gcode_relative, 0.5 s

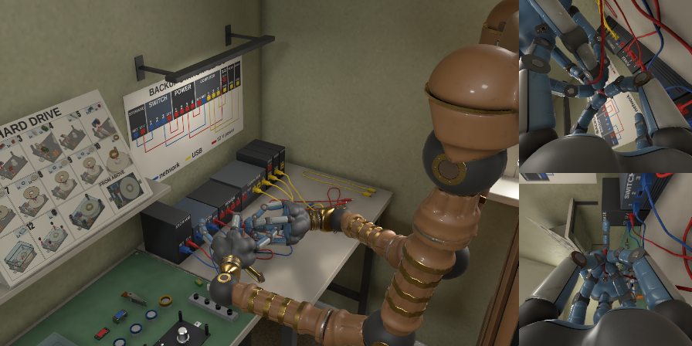R 659 -10 133, 75 66 2, -45 54 -71, 1, tips 0 -11 178, 17 0 177, 1 10 179, -17 0 177. L 688 2 134, 44 -90 0, 0 0 -100, 3, tips 0 11 161, 116 0 177, -1 -11 161, -115 0 177. Base. Camera -13 1035 1011, 45 -74 -49, -85 -52 0

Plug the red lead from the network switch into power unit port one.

T1 G91 G1 X0.0 Y0.0 Z0.0 A0.0 B0.0 C0.0 S0.0
T1 M100 (thumb) 0.0 8.5 -6.1
T1 M100 (index) -11.9 0.0 -8.6
T1 M100 (middle) 0.1 -12.7 -9.3
T1 M100 (ring) 11.8 0.1 -8.8
T2 G91 G1 X0.0 Y0.0 Z0.0 A0.0 B0.0 C0.0 S0.0
T2 M100 (thumb) 0.0 9.5 7.0
T2 M100 (middle) 0.9 -14.1 14.6
